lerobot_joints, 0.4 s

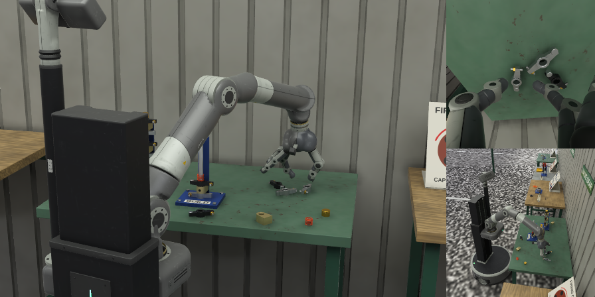R joints 15 41 -2 65 -13 72 -130, 772 -192 76, 24 1 -97, -1 100 1, 45, tips 0 -35 176, 30 125 157, 0 33 178, -30 124 157. Torso joints 540. Base. Camera -1255 -839 757, 87 41 -27, 42 -91 1
{"j1.pos": 15.5, "j2.pos": 40.9, "j3.pos": -2.4, "j4.pos": 64.8, "j5.pos": -12.8, "j6.pos": 71.8, "j7.pos": -130.2, "grip.pos": 29, "thumb_x.pos": 0.0, "thumb_y.pos": -35.1, "thumb_z.pos": 176.1, "index_x.pos": 30.3, "index_y.pos": 124.6, "index_z.pos": 157.1, "middle_x.pos": 0.0, "middle_y.pos": 32.8, "middle_z.pos": 178.0, "ring_x.pos": -30.3, "ring_y.pos": 124.4, "ring_z.pos": 156.8, "t1.pos": 540.4, "forward.pos": 0.0, "left.pos": 0.0, "turn_left.pos": 0.0}

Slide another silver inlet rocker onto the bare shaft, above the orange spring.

{"j1.pos": 14.8, "j2.pos": 48.1, "j3.pos": -3.0, "j4.pos": 54.4, "j5.pos": -13.7, "j6.pos": 74.2, "j7.pos": -127.9, "grip.pos": 29, "thumb_x.pos": 0.0, "thumb_y.pos": -34.8, "thumb_z.pos": 176.1, "index_x.pos": 30.3, "index_y.pos": 123.8, "index_z.pos": 157.5, "middle_x.pos": 0.0, "middle_y.pos": 32.9, "middle_z.pos": 177.9, "ring_x.pos": -30.3, "ring_y.pos": 124.0, "ring_z.pos": 157.2, "t1.pos": 540.4, "forward.pos": 0.0, "left.pos": 0.0, "turn_left.pos": 0.0}
